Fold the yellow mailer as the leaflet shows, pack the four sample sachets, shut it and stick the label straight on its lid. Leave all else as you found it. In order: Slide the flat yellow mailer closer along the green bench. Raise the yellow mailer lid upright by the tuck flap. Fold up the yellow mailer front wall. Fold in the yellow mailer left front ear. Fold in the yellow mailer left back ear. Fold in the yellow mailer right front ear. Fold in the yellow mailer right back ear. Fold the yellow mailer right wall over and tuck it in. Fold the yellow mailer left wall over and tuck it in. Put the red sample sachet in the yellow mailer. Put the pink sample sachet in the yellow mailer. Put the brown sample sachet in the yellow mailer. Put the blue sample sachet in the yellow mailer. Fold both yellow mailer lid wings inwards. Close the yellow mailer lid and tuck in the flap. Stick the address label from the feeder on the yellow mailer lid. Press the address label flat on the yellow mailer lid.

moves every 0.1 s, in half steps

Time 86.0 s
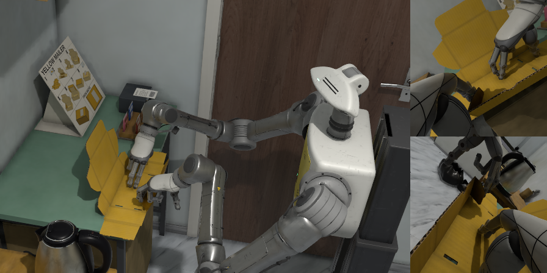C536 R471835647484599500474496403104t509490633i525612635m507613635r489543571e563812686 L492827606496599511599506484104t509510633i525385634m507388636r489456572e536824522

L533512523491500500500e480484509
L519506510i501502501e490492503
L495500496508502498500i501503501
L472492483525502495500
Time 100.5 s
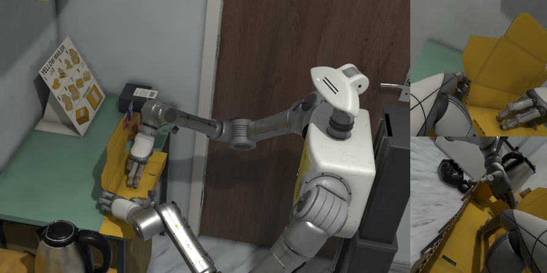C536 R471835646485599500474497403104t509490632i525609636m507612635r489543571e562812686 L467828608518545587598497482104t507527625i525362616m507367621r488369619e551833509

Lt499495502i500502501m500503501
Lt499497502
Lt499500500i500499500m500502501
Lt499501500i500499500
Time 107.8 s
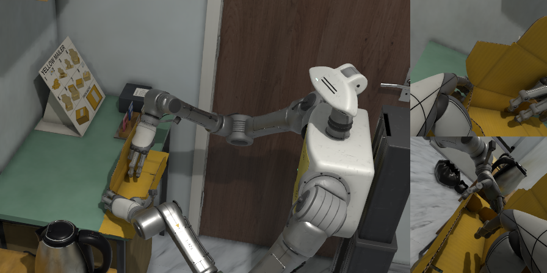C536 R472821647485599501469496405098t509492633i527600638m507612635r489543571e561808689 L467827609517545588598497483104t509511631i527378628m509377628r490380627e552834509

R519448501486528503500t500498500i498512497 L504502498t491485501i498512504
R521470500482532505500t500499500i499506498 Lt491486501r501508503
R523482501481534506500 Lt491486501i498511504m499507502
R523484501481534506500e540544485 Lt491485501i498509503m499506501r500505502
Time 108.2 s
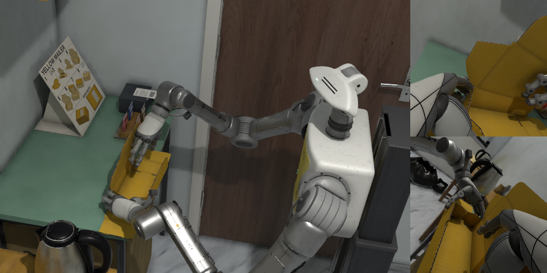C536 R476813647481598493450484415104t509490633i525609636m507612635r489543571e567813690 L468827609517545587598497482104t509513630i527380628m508378629r490381628e552833509

R521488500482534505500e539544479 Lt491484501r500503501
R521488500482534505500 Lt491484502m499505501
R522488499482534505500 Lt491485501
R522488499481534506500 Lt491485501
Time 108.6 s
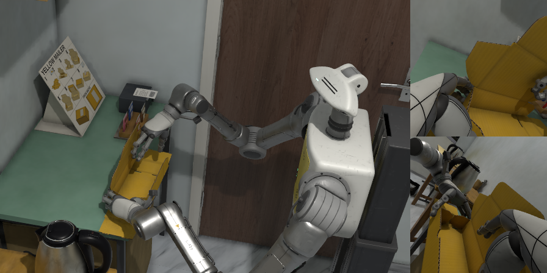C536 R480810647475596486432472432104t509490633i525609636m507612635r489543571e575822685 L468828609517545588598498482104t509513630i527380628m508378629r490381628e552834509

R518486499481532506500 Lt491485502i498508502
R504486503486526503500 Lt491485502
R480484504490518503500 Lt491485502r500504502
R458486507496510502500 Lt492484502
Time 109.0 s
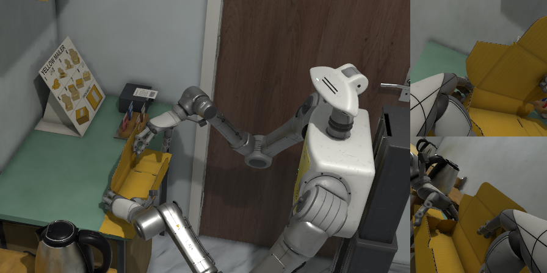C536 R480807647469593480422463450104t509490633i525609636m507612635r489543571e579826680 L468828609517545587598498482104t508514630i526380628m508378629r490381628e551833509

R449488507m500501500 Lt492484502
R448494508 Lt492484502r501503501
R448500508e462484489 Lt491484502
R481502503 Lt491484502
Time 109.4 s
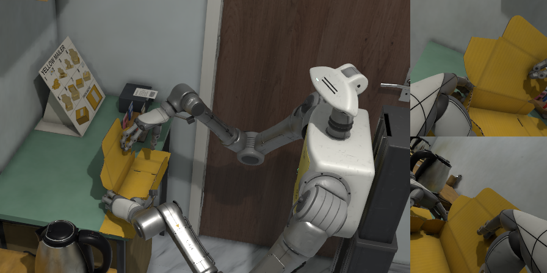C536 R469806649469593481421463451103t509490633i525609636m508610636r489543571e571823680 L467827609516545588598497483104t509513630i526379628m508378629r490381628e552834509

R534496495m498504500 Lt491485502m499505501
R574496505499504494500 Lt491485502
R589500529498506483500m498504499 Lt491485502
R589506549497508474500m499501499 Lt491485502
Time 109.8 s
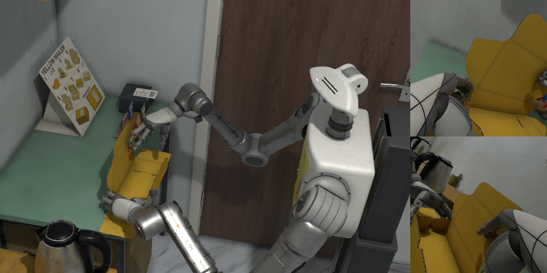C536 R477806650470594481420465452104t509490633i525609636m506614636r489543571e578825682 L468828609516545588598498483104t509513630i526380628m508378629r490381628e552834509

R588508561496508468500m500499500 Lt491485502
R586508565495510466500m501498500e540488544 Lt491484502
R589508565495510466500e541488541 Lt491484502
R588520547493514470500 Lt491484502
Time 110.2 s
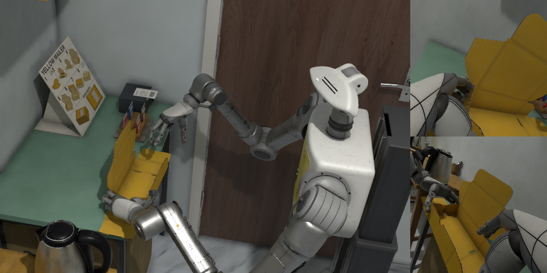C536 R498808664491597479410483460104t509490633i525609636m507613635r489543571e587823691 L468828608517545587598498483104t509513630i526380628m508378629r490381628e552833509

R589538521490520474500 Lt491484502
R580558497487524480500 Lt491484502
R565568485487526484500 Lt491484502
R533574482490520490500e560542451 Lt491485502
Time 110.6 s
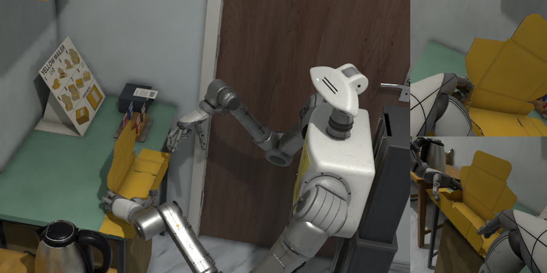C536 R514819665500596471403493476104t509490633i525609636m507612635r489543571e603830688 L468828608517545587598498483104t509513630i526380628m508378629r490381628e552834509

R502574487e531530458 Lt491485502
R478556494504510498500 Lt491484502
R467528498509524500500 Lt491484502
R463506495510536501500 Lt491484502
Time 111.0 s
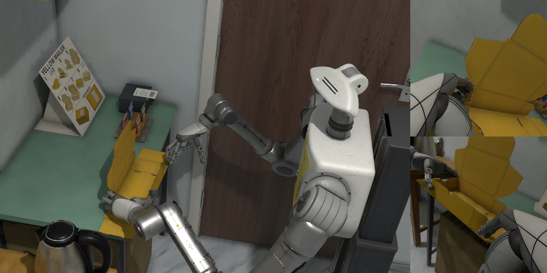C536 R511830664499596471401495487104t509490633i525609636m507612635r489543571e606835681 L468828609517546587598498483104t509513630i526380628m508378629r490381628e551834509

R464498488513538502500 Lt491484502
R464496481512536500500m500501500 Lt491484502
R461496476512534500500i500504499 Lt491484502
R459498470507526501500i500506498 Lt491484502
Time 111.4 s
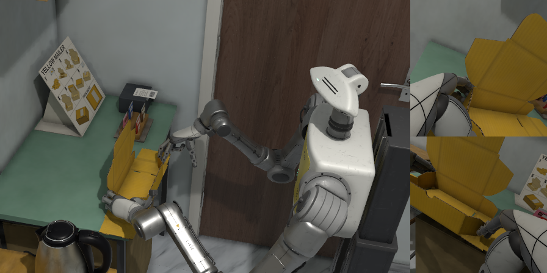C536 R503830662493597478401495512104t509490633i525608636m507612635r489543571e600837673 L467828609516546588599498483104t509513630i526380628m508378629r490381628e552834509

R457498464505514502500i500507498 Lt491484502
R462498459504504500500i501506498 Lt491484502
R469498453504500500500 Lt491484502
R480498459504500500500 Lt491484502
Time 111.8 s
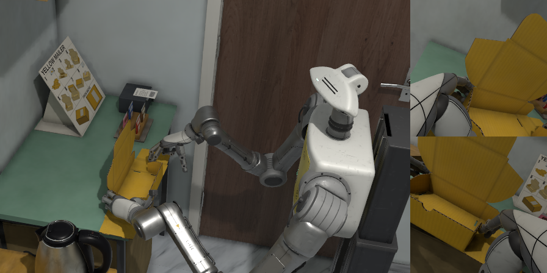C536 R495831654492598482402495518104t509490633i524613635m507613635r489543571e592837667 L467828608516546588599498483104t509513630i526380628m508378629r490381628e552834509

Lt491484502r500504501
R499498489 Lt491485502
Ri503502499 Lt491485502
Ri504501499 Lt491484502r501505502
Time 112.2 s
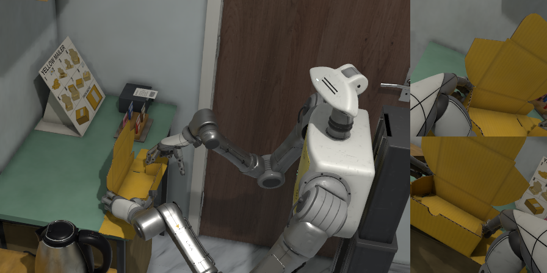C536 R494831651492598483402495519104t509490633i524613634m507613635r489543571e590837666 L467828608516546588599498483104t509513630i526380628m508378629r489381628e552834509

R502498499 Lt491484502
Lt491484502
R501498518498498501500 Lt491484502r501504501
R500498546496498502500 Lt491484502
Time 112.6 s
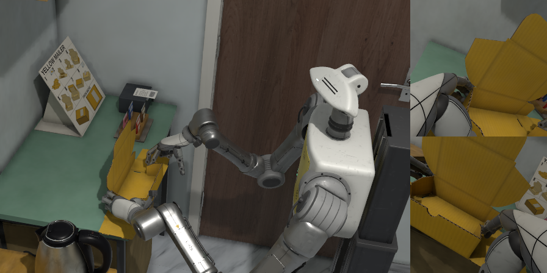C536 R493830652492598483402495518104t509490633i527610636m507613635r489543571e590837667 L467828608517545588598498483104t509513630i526380628m508378629r490381628e551834509

R489496570i501504499 Lt491484502
R473492579502500499500i499503499 Lt491484502r500505502
R452490574 Lt491484502
R438492562i498500500 Lt491484502
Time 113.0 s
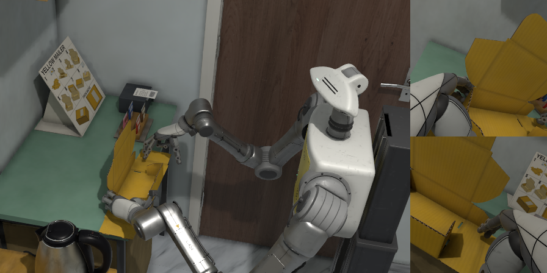C536 R488830667492598483402495518104t509490633i527613635m507613635r489543571e587833675 L468828608517545587598498483104t509513630i526380628m508378629r489381628e551834509

R426498541 Lt491484502r501504501
R417502523497500504500 Lt491484502r501503501
R432504492 Lt491484502i498508503
R458502457 Lt491484502r500504501
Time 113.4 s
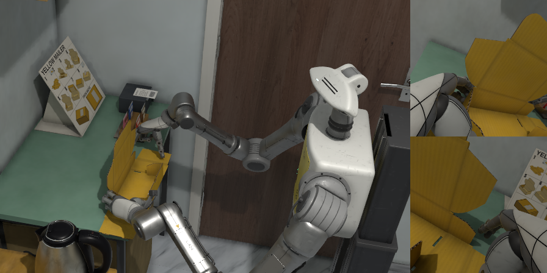C536 R473830672492598481402495517104t509490633i525613635m507613635r489543571e576827677 L467828608517545587598498483104t509513630i526380628m508378629r490381628e552834509

R495502450 Lt491484502
R527500471 Lt491484502
R548502492 Lt491484501r501505502
R552502492498500501500 Lt491484501
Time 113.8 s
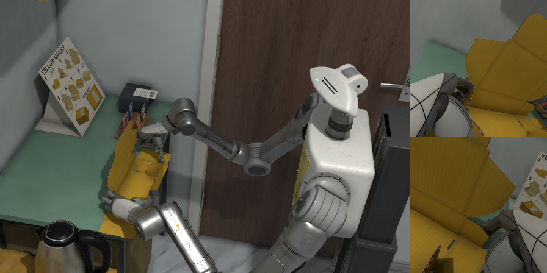C536 R476831666491598481402494518104t509490633i525613635m507613635r489543571e579830673 L468828608517545588598498482104t509513630i526380628m508378629r489381628e552834509

R548502487499494498500 Lt491484501
R540500485499486498500 Lt491485502i498509503r500504501
R532500487499478498500i500498501 Lt491485502
R524500489500470500500i501498501e514496517 Lt491484502
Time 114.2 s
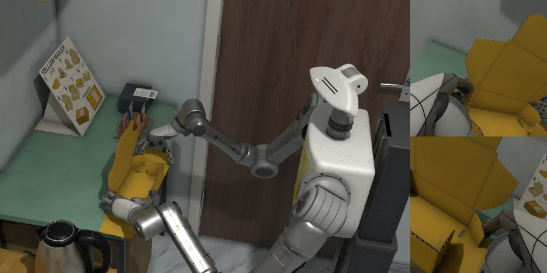C536 R484831664493598480401495510104t509490633i525614634m507613635r489543571e585832675 L468828608517545587598498482104t508514629i526380629m508379629r490381628e551833509

R517500489502464499500i501498501e505490522 Lt491484502
R507498484505462502500 Lt491483502r501504501
R500498484507464501500 Lt490484502i498508502
R498498480510464501500 Lt490483502
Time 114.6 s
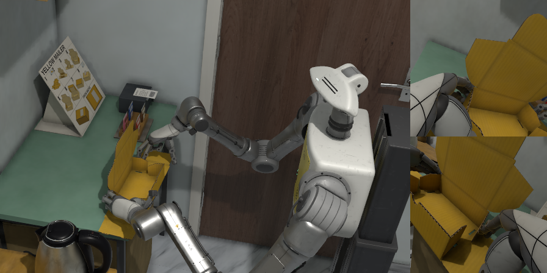C536 R486831662497598483401494485104t509490633i522612635m507613635r489543571e585830680 L468828608517545587598498482104t508514629i526380629m508379629r490381628e551833508

R499498482507472501500 Lt490483502
R501500486503484501500i507500500 Lt490483502i498507502
R505496502497502499500i505502500 Lt490483502r500505502
R511494517495518498500i506504499 Lt490483502
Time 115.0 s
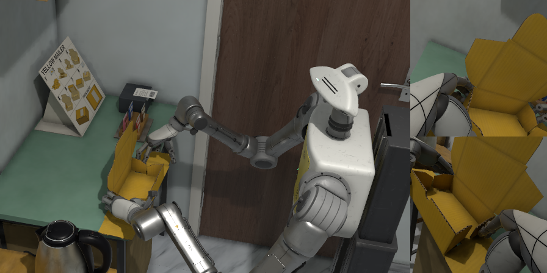C536 R486831660498599485403495475104t509490633i523608636m507613635r489543571e585828682 L467828608517545587598498482104t508514629i526380628m508379629r490381628e551833508

R516484521493530499500i507505499 Lt490483502
R518472515493536499500i502502499 Lt490484502r501504501
R520462507496538500500i499500500 Lt490484502
R520458503496538502500i497501500 Lt490484502
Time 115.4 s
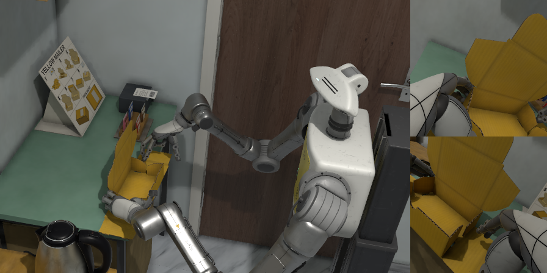C536 R489826664494598481400494499104t509490633i527610636m507613635r489543571e587831679 L468828608517545588598498482104t508514630i526380628m508379629r490381628e552833509

R523454501500534509500 Lt490483502
R526450502507530517500 Lt490483502r500505502
R528452501513522523500 Lt490483502
R528458501515514528500 Lt490484502
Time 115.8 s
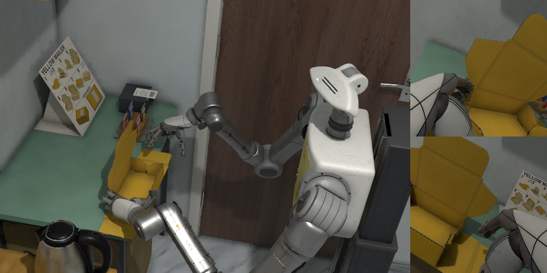C536 R493817664481597487403483519104t509490633i525612635m507613635r489543571e590833675 L468828608517545588598498482104t508514630i526380628m508379629r489381628e552833509

R523466505517510532500 Lt490483502r501504501
R519476510520510532500 Lt490483502
R511486517520508532500 Lt490483502
R505498525518508533500 Lt490484502
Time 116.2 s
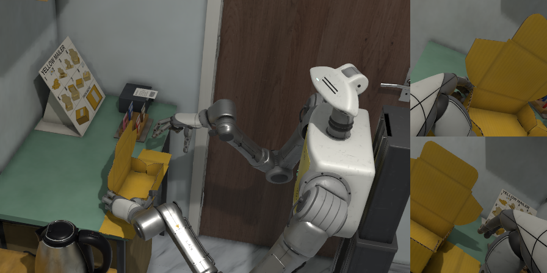C536 R496811667459591502411460522104t509490633i525612635m507613635r489543571e600837672 L468828608517545588598498482104t508514630i526380628m508379629r490381628e551833509

R498506533518508533500 Lt490484502r500505502
R495512537518508533500 Lt490483502
R497510527516506525500 Lt490483502
Lt490483502r501504501
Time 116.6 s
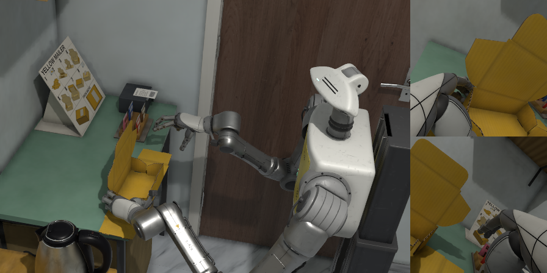C536 R495813674442580514422440520104t509490633i525612635m507613635r489543571e612841667 L468828608517545588598498482104t508514630i526380628m508379629r489381628e551833509

R501500502 Lt490483502r501503501
Lt490483502
Lt490483502r500504501
L503500501500498500500t490483502
L504500500500494500500t490483502
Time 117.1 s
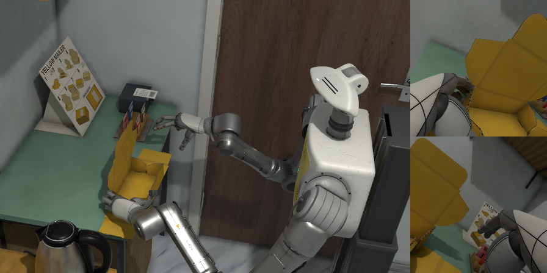C536 R495813674441579515423439519104t509490633i525612635m507613635r489543571e613841666 L468828608517545588598498482104t508514630i526380628m508379629r490381628e552833509

L506500499500492500500t490483502r501505502
L508500498502490499500t490483502
R502498499 Lt490483502
L504500500t490483502r501503501
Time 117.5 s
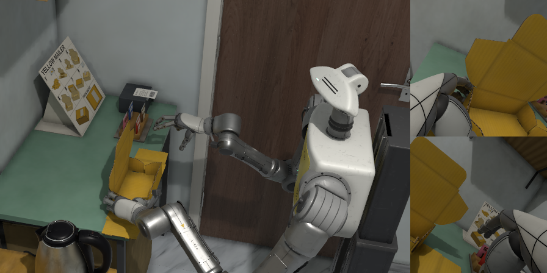C536 R495813674441579515423439519104t509490633i525612635m507613635r489543571e613841666 L468827608512545588599498488104t508514630i526380628m508379629r490381629e555836512

Lt490483502
Lt490483502
Rt500502500i500499500m500499500 Lt489483502
R503508501t501506500i500495500m500496500 L503502501t489471502i498515504m499508501r501504501
R501522502t501508500i500493500m500492500 L503506501t489468502i498517504m499509501
R502534504499498503500t501509500i500491500m500490500 L503510501t489467501r501505502
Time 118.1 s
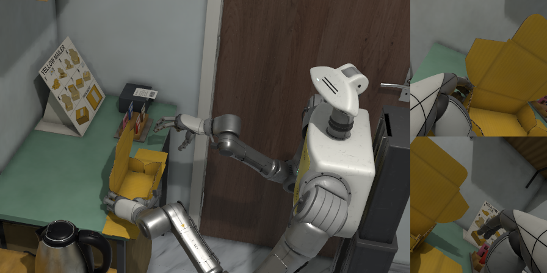C536 R495815675441579515423439519095t510496633i525607635m507608635r489543571e615841666 L468828608512545589599498488104t509513630i526380628m508379629r490381628e556836512

R502538504t502510500i500491500m500489500 L502512499t489468501r501507502
R500548504502500508500i500490500m500490500 L502512499t489468501
R499560503504500516500t501506500i500494500m500495500 Lt489469501i497518505r500507502
R499570503505500522500t501504500i500495500m500495500e551514440 L500512500t489469501i497519505r500508502
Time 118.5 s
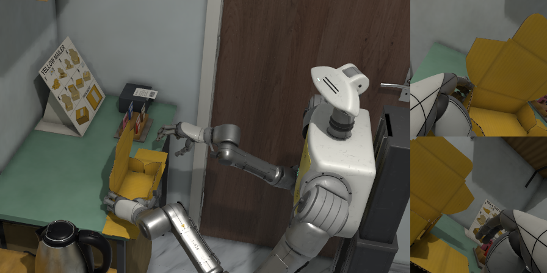C536 R495825676436575516427434518073t511506633i525595635m507596635r489543571e622843659 L469828608512545589599498488104t509512630i527379628m508378628r490380628e556836512

R495568503506500524500t500506500i500498500m500498500e538510445 Lt489469501
R480552504505500518500t501512500i500495500m500495500r500501498 Lt489469501r500509503
R462528505t500501500i500499500m500499500r500501500 Lt489469501r500511503
R449510507499500503500t499497500r500500501 Lt489469501
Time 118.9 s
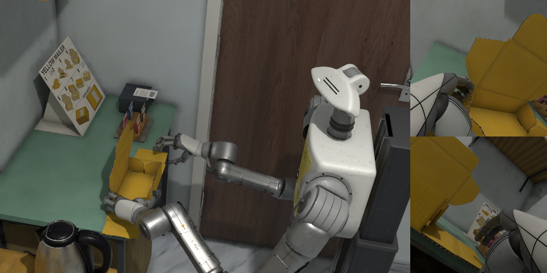C536 R490835676428567518435425516060t513515634i525591635m506592635r489544570e625845651 L469828608512545589599497488104t509512631i527379628m508378628r490380628e555836512

R448504508i500502500 Lt488469501r500510503
R464484509500502504500 Lt488469501
R486454508503506510500 Lt488469501
R502430504504510511500 Lt500464503i497513504m498513504r499503501
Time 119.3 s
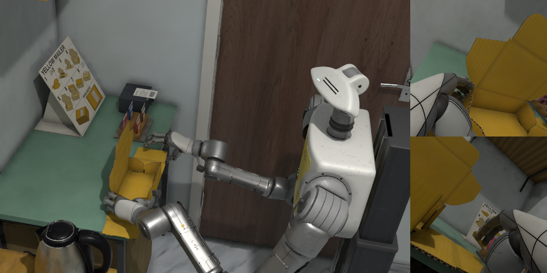C536 R483832678426564519438423517067t512509634i525593635m506593635r489543572e616845650 L468828608512545589599497488104t509512631i527380628m508378628r490381628e555836512

R504422498503510510500 Lt500464503
R501424490501510506500e474500494 Lt500464502r499504501
R497426481500510500500t500501501e468496520 Lt500464502
R490428469499510494500e455490543 Lt500465503i498514504r500505501
